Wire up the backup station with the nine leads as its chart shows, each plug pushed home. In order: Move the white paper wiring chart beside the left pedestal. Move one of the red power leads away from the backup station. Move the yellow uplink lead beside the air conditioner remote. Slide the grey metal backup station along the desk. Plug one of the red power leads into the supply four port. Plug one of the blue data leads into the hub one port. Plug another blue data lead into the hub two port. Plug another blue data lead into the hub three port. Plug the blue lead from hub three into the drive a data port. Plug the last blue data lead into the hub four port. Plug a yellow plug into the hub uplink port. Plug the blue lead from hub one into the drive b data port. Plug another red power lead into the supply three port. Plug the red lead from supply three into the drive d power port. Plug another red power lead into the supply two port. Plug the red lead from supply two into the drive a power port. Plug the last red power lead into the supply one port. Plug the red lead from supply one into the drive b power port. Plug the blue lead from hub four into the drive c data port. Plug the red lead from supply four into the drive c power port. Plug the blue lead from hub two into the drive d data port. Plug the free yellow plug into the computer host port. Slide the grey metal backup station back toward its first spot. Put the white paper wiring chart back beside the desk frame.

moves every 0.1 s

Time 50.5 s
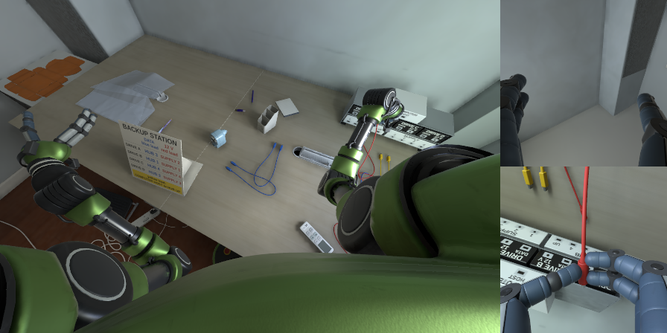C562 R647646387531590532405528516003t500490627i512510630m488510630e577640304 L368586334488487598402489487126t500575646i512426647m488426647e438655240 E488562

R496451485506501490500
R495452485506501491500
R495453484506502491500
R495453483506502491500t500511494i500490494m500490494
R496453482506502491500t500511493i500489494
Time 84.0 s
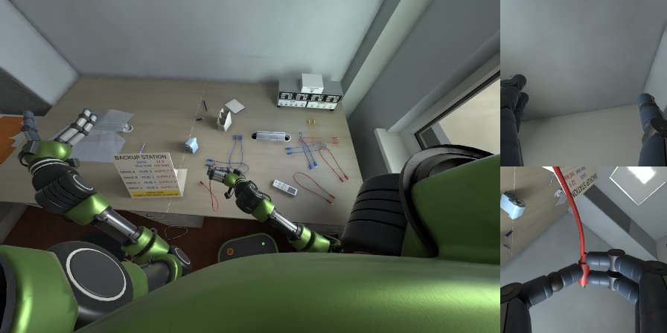C562 R463659331417511554457425450002t500491626i512510631m488510631e573653245 L368586335488486598402489487126t500575646i512426647m488426647e438655240 E488562

R551555492466523501500
R550555492467524500500
R550554492468525499500
R550554492469527498500
R549553492470529497500
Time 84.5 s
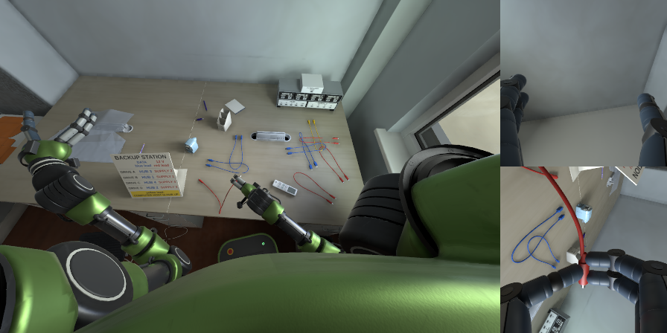C562 R486685329441543568450414511002t500491626i512510631m488510631e577650239 L368586335488486598402489487126t500575646i512426647m488426647e438655240 E488562

R548552493470530497500
R547550494471530496500
R545548494472530495500
R544546494473531495500
R543545495473531494500
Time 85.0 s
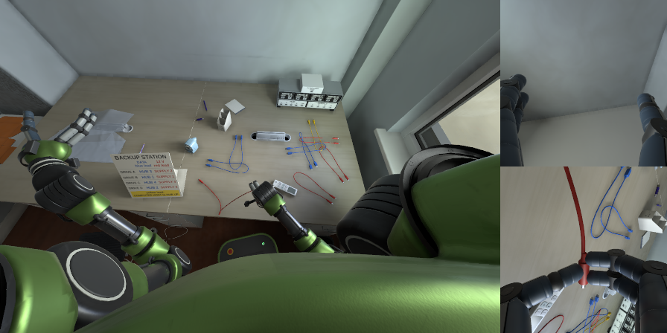C562 R506706326473573563461432563002t500491626i512510631m488510631e570652238 L368586335488487598402489487126t500575646i512426647m488426647e438655240 E488562

R542543496473531494500
R540541496474530494500
R537539496476528495500
R530538497481522496500
R522538497487515497500
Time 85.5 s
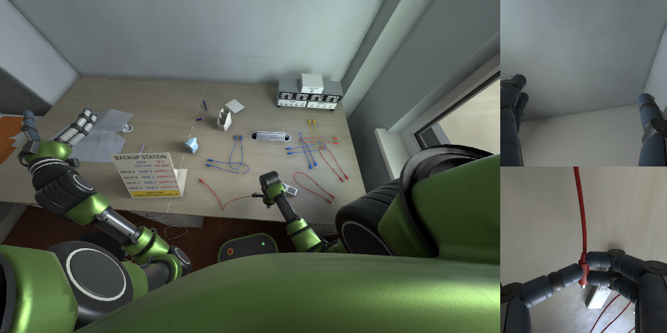C562 R525726324504594534495467594002t500491626i512510631m488510631e558655246 L368586335488487598402489487126t500575646i512426647m488426647e438655240 E488562

R513536497492509498500 L501499498
R506532498
R502521499
hold
hold
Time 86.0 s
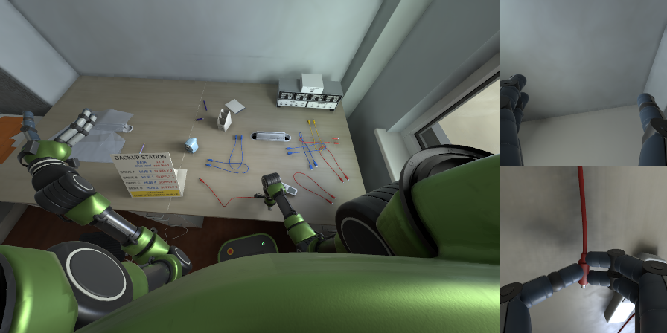C562 R529741323509597524505476597002t500491626i512510631m488510631e555655251 L368586334488487598402489487126t500575646i512426647m488426647e438655240 E488562

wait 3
R500499500
R499499500
hold
R500500500
hold
hold
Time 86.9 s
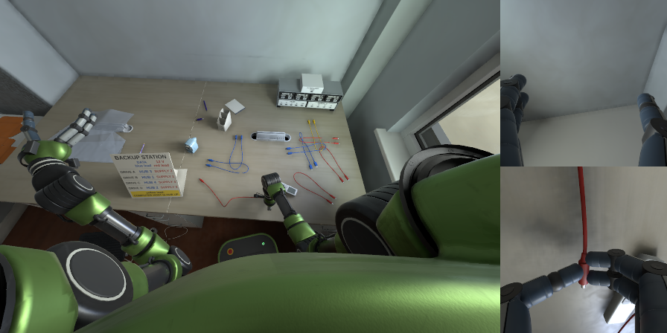C562 R529741324509597524505476597002t500491626i512510631m488510631e555655251 L368586335488486598402489487126t500575646i512426647m488426647e438655240 E488562

hold
R501504499
R501509499
R501513499
R501513500
R501509500
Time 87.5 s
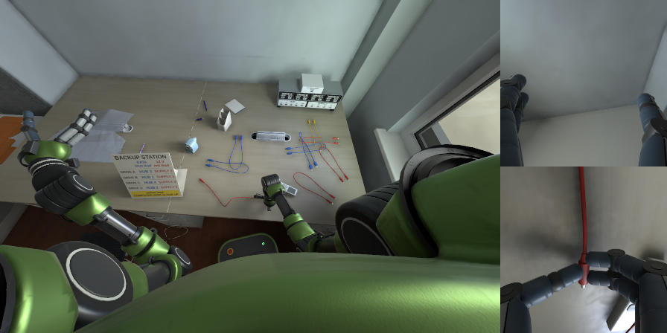C562 R529745324509597524505476597002t500491626i512510631m488510631e555655253 L368586335488487598402489487126t500575646i512426647m488426647e438655240 E488562

hold
hold
hold
Rt500511493
Rt500506496i500493495m500494495
Rt500496501i500502498m500503499
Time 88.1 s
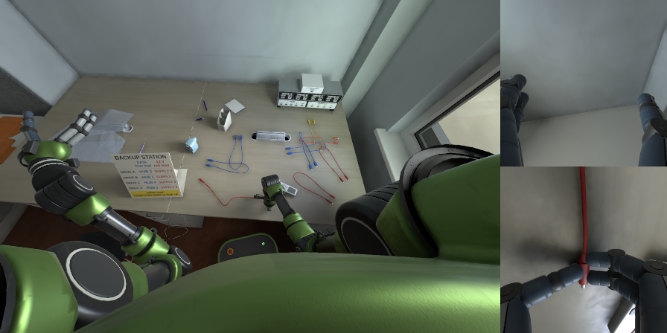C562 R529746324509597524505476597002t500491626i512511631m488510631e555655253 L368586335488486598402489487126t500575646i512426647m488426647e438655240 E488562

Rt500488503i500509500m500510500
Rt500488503i500510500m500511501
Rt500490502m500509501
Ri500504500m500504500
Rt500495502i500501500m500501500
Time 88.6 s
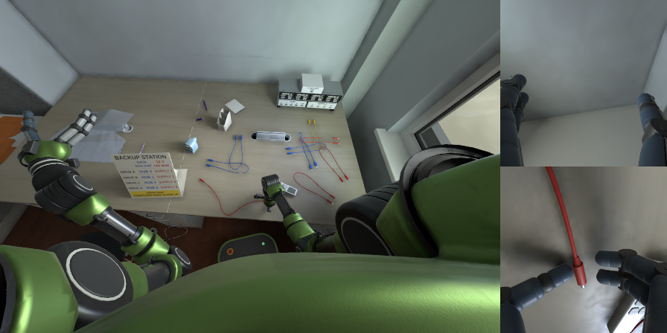C562 R529746324509597524505476597023t500480628i512520631m488521631e555655253 L368586335488486598402489487126t500575646i512426647m488426647e438655240 E488562

Rt500495502
R500500498
R500498498
R500493498t500496503
R501486499
R502475501t500500501
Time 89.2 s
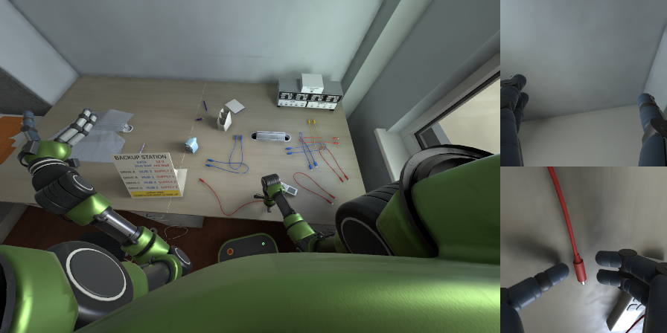C562 R529744324509597524505476597028t500476630i512521631m488521631e555655252 L368586335488487598402489487126t500575646i512426647m488426647e438655240 E488562

R505467505501499500500t500503499
R512465515502495499500
R521469526503492498500
R531475539504487498500t500501499
R538481549504483499500
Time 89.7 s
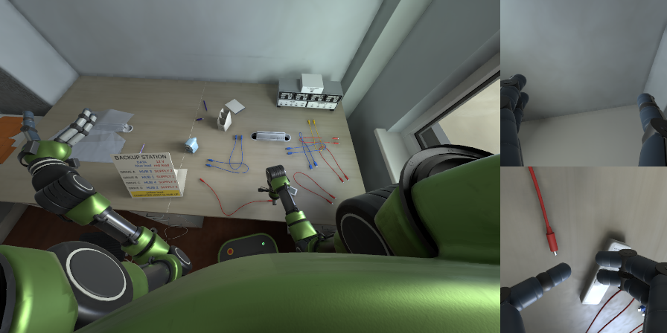C562 R536729333507596528495473596026t500478630i512521631m488521631e554655253 L368586335488486598402489487126t500575646i512426647m488426647e438655240 E488562

R542486555503480501500
R545488557502477502500
R547488557502475503500
R549488557502473503500
R550487555502471502500
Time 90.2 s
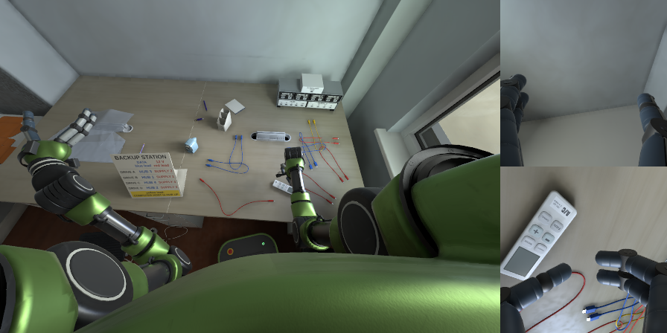C562 R553724356494595531467469589025t500478629i512521631m488521631e553655271 L368586334488487598402489487126t500575646i512426647m488426647e438655240 E488562

R552485554502469501500
R552483552501468499500
R553481551501467497500
R553478550501467494500
R552476549501466491500
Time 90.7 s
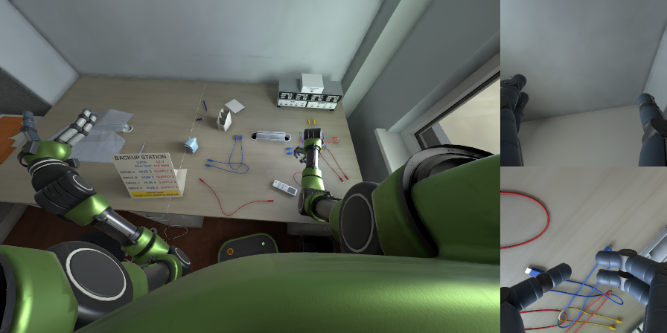C562 R578716382479595525426468559025t500478629i512521631m488521631e560648294 L368586334488487598402489487126t500575646i512426647m488426647e438655240 E488562

R549472549501466488500
R546469548501466486500
R540467548500467484500
R534466546500469483500
R525468541500473483500
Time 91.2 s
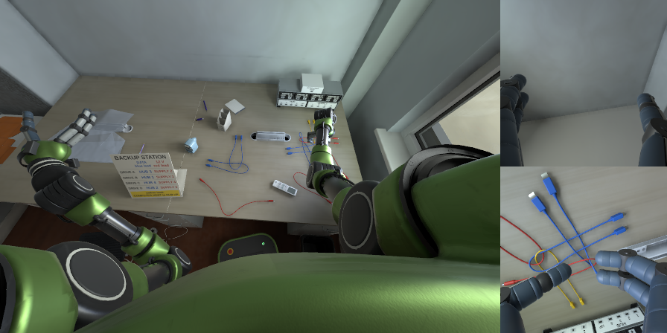C562 R597703404488598515402486513025t500478629i512521631m488521631e566636314 L368586334488487598402489487126t500575646i512426647m488426647e438655239 E488562

R518472534500478485500
R509481522500486490500
R504490510
hold
hold
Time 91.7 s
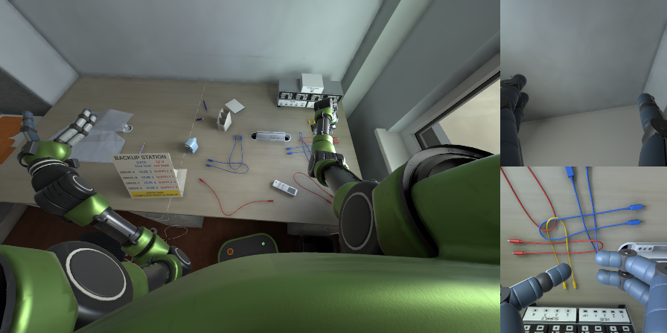C562 R603696413499599514400500492025t500478629i512521631m488521631e567630320 L368586334488487598402489487126t500575646i512426647m488426647e438655239 E488562

hold
hold
hold
R499499499
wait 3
B502499500
B509497500
B518493500
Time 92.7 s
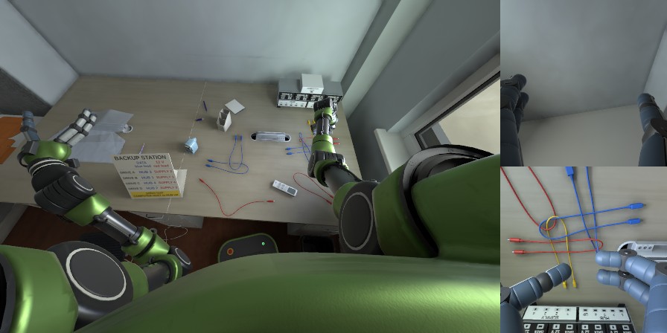C561 R603695414499599514400500492025t500478629i512521631m488521631e567630322 L368586334488486598402489487126t500575646i512426647m488426647e438655241 E488562

B527489499
B535486499
R501503502 B543483499
B548481499
B550480499
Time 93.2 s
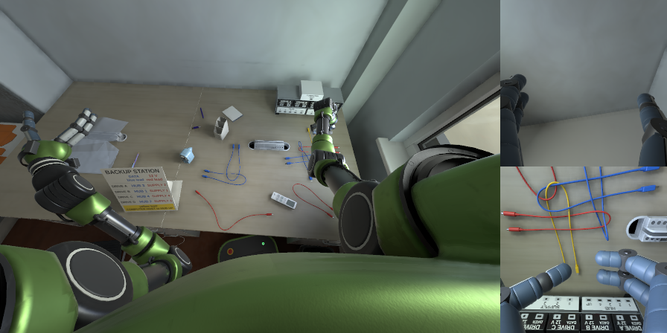C562 R602696414499599514400500492025t500478629i512521631m488521631e567630321 L368586335488487598402489487126t500575646i512426647m488426647e438655240 E488562

B551480499
B551480499
B549481499
B545482499
B540484499
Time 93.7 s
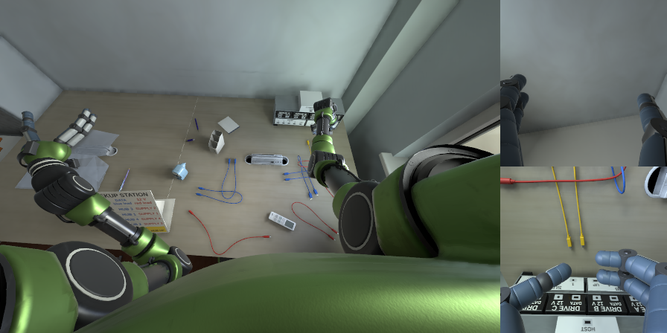C562 R602696413499599514400500492025t500478629i512521631m488521631e567631319 L368586334488487598402489487126t500575646i512426647m488426647e438655239 E488562

B533487499
B525490499
B516494500
hold
hold
